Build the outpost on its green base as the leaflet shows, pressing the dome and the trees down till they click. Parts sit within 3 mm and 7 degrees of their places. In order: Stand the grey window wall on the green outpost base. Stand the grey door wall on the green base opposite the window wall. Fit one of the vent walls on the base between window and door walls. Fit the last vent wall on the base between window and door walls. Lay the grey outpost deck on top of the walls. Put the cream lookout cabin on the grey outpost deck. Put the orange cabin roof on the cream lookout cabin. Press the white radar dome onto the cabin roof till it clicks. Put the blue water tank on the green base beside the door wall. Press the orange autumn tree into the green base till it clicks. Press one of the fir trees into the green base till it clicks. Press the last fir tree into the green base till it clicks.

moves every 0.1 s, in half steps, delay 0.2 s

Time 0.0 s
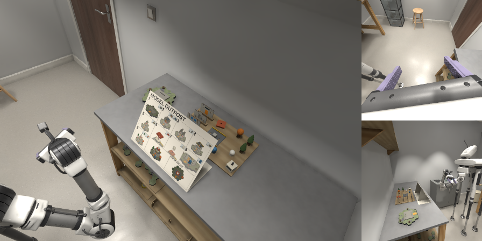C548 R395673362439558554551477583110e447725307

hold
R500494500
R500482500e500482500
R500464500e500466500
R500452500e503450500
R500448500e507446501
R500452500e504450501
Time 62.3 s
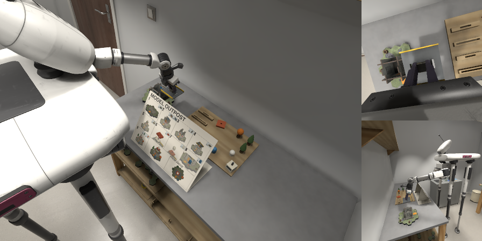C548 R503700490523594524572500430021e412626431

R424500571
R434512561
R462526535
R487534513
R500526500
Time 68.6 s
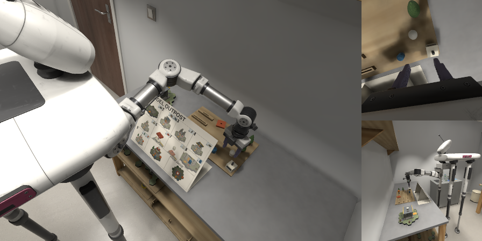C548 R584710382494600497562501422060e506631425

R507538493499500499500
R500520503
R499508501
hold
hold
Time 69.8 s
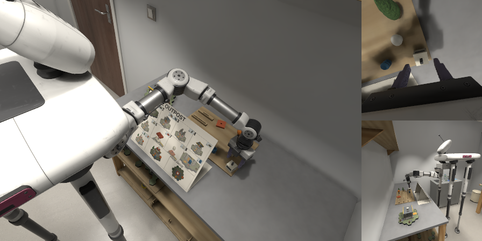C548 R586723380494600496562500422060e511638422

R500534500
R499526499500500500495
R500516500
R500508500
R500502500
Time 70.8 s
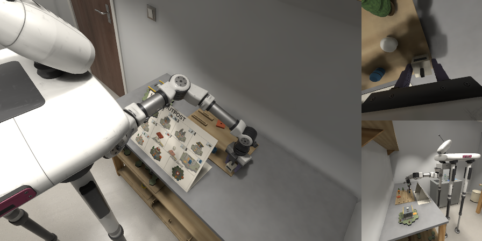C548 R586730380494600496562500422050e512643422

R500500500500500500495
hold
R500500500500500500495
hold
R500496500
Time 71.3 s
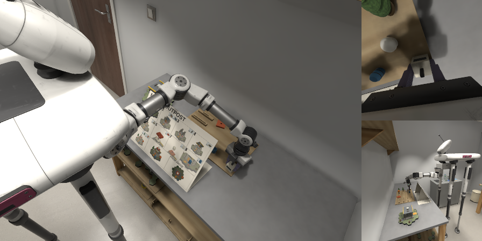C548 R586730380494600496562500422040e512643422

R496474504
R490450513
R470442538
R448452564500498500500
R435462582
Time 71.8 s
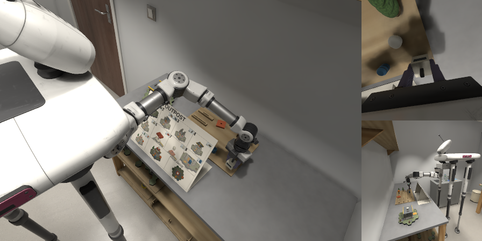C548 R582721386495600496562500422039e508638425

R432466585499498501500
R432468585e414482541
R432470585501496501500
R431472586
R431472586500498500500
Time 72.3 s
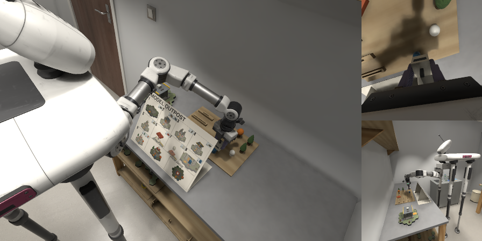C548 R566713405495600496564500423039e486631436

R431474586499498501500
R432476585500496500500
R432476585
R431478586500498500500
R429480588499498501500
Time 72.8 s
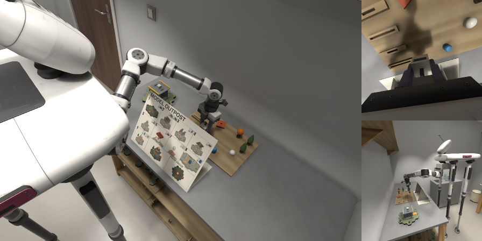C548 R548706428495600496566500425039e463626440

R429480588500496500500
R431480586
R431480586501498501500
R429480588501498501500
R431482589500496500500
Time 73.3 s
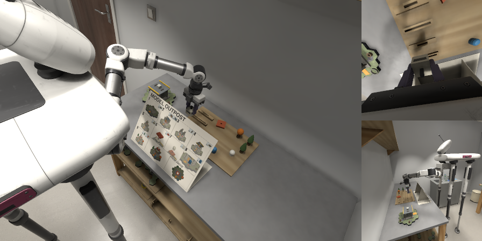C548 R529701450495600495568500426039e444625440

R429484588500496500500
R431486586
R431486586501498501500
R429488588
R428490589501496499500
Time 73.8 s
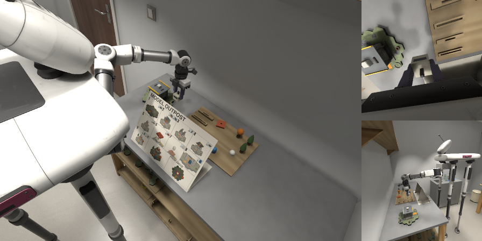C548 R509696475495600495570500428039e433625438

R428490589
R429490588501496501500
R432494585
R439504578501498501500
R448516567
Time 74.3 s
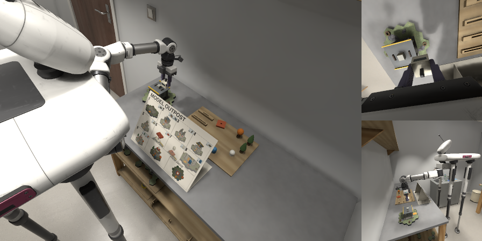C548 R492694496495600495572500430039e429628438

R469528540
R489534514
R499524501
R501512499
hold
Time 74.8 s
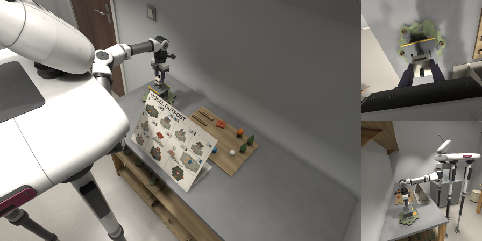C548 R485700505494600495572501431039e430633439

hold
R500500500
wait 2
R500510500500498500500
R497522500
R497528500
R499526501
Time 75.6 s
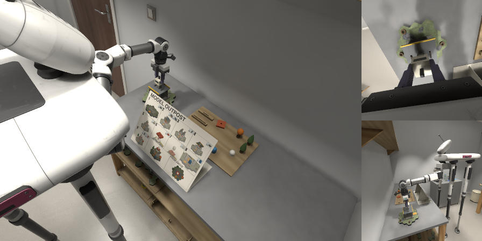C548 R485702505495600495573501431039e429634439

R500526500
R500528500
R500520500
R501510501
hold
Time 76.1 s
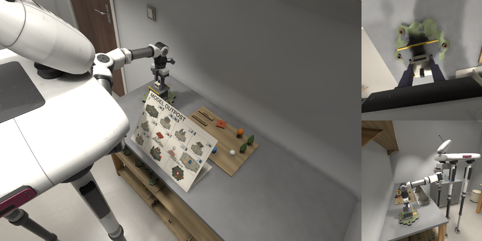C548 R485709505494600495573501431039e429637440

hold
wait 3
R500502500500500500513
hold
hold
hold
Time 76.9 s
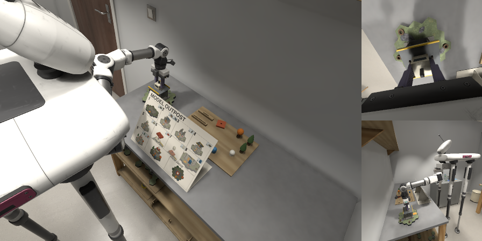C548 R485710505494600495573501431049e430637440

hold
hold
R500486500
R501460501
R503428500
R506404500
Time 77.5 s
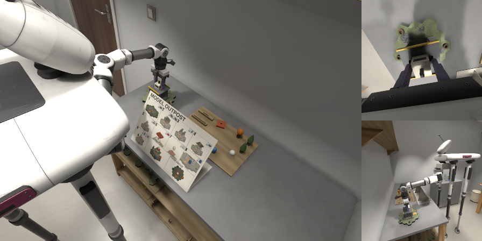C548 R485708505494600495573501431052e430636440

R525416489503498497520
R561452470507494493500
R586490456510490490500
R596510449513488487500
R598520448514488489500
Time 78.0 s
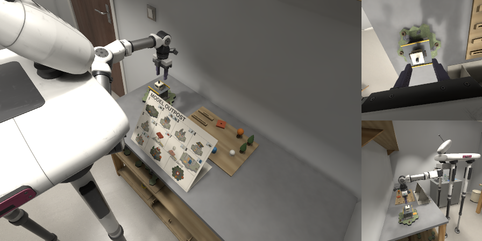C548 R493691501497600499575501433052e431627438

R598522448514488489500
R598524448514488489500
R596526449514488489500
R596528449514488489500
R596528449514488489500
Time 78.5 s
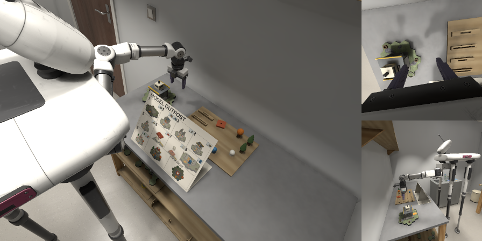C548 R521697486508599513582501443072e436625439

R593530449514490492500
R593530449514490492500
R593530449516488490500
R595532450516488490500
R592534450516488493500e581516501
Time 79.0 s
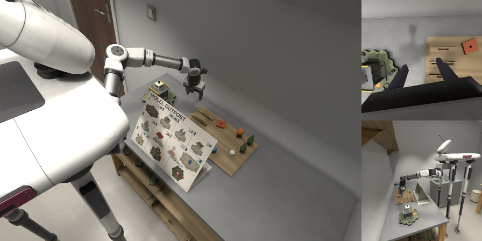C548 R544704474514596526587501451072e451625441

R592536450516488493500
R590538452516488493500
R592538450516490493500
R586540453516490493500
R578546456516490493500
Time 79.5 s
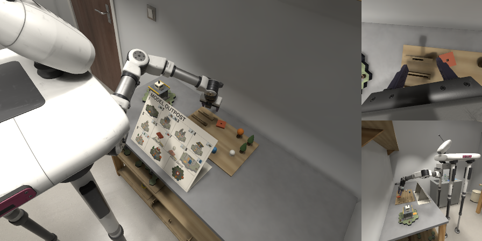C548 R570714460517589542592501461072e475631439

R558548467511492494500
R528550483
R506538497
R499520501
R500506500
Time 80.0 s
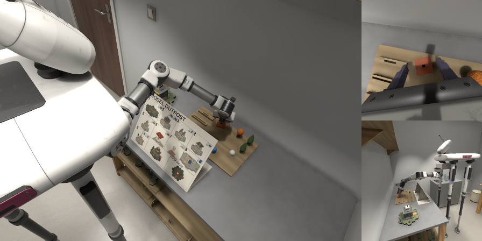C548 R582725454518585550594500466072e489639436

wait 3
R500500500
hold
hold
Re507488496
Re513472490
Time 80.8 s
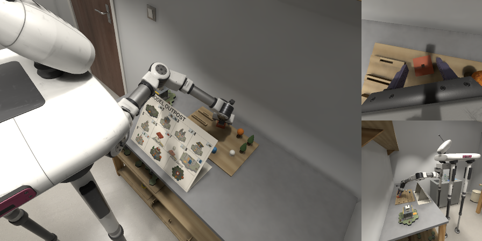C548 R583726454518585550594500466072e489640436

Re517462486
hold
Re506484494
hold
hold
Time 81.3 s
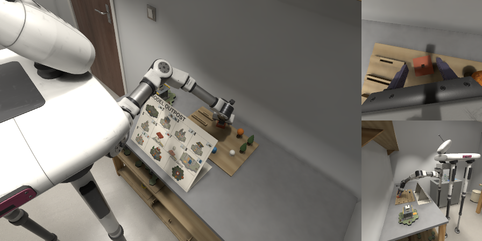C548 R582726454518585550594500466072e492634434

hold
R503512503
R504522504
R504526504
R503520506500500500495
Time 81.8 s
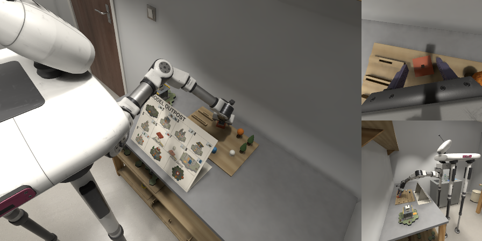C548 R583729454518585550594500466072e493635434

R501512504
hold
R500502500
R500500500500500500495
hold
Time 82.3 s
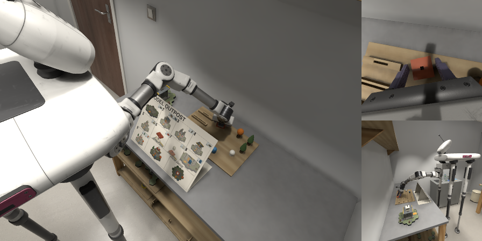C548 R583731455518585550594500466067e494637434

R500500500500500500495
hold
R500500500500500500495
hold
R500500500500500500495
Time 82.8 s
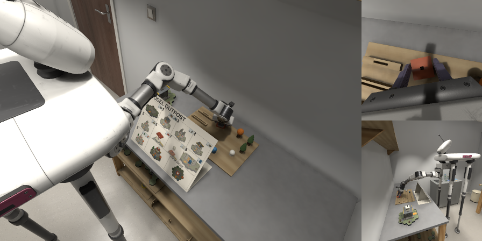C548 R583732455518585550594500466052e494637434

hold
hold
R494474503500500500505
R486446508500502500500
R460434523501506499500
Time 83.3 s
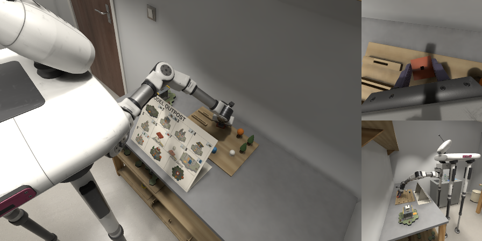C548 R583730455518585550594500466051e493636434

R431440535500508500500
R414448547500510500500e393466528
R410452548500510500500e387478526
R408456550500510500500e384486520
R408456550500512500500e384488511
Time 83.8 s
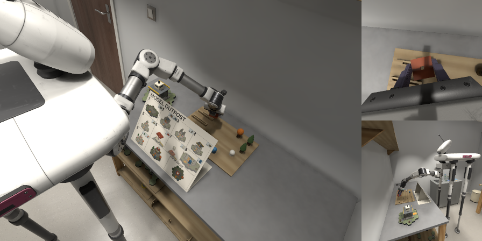C548 R566715464522585549591500459051e471626439

R407458551500512500500e384488503
R407460551500512500500e383502499
R407462551500510500500e387500492
R407464551500510500500
R407464551500512500500e398498477
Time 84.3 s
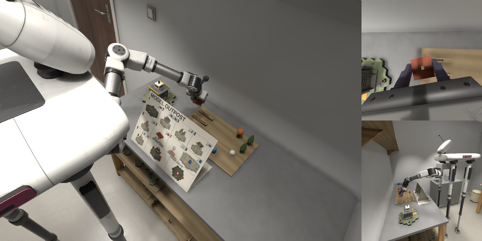C548 R542704477527585546586500450051e441624439

R405464550500512500500e398514475
R404466551500512500500e405512470
R404466551500512500500
R404468551500510500500
R404470551500510500500
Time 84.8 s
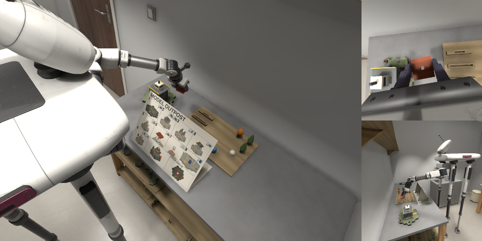C548 R517695490531585543581500441051e416624432

R404472554500512500500
R405474552500512500500
R411488547500510500500
R424502540500510500500
R455520525
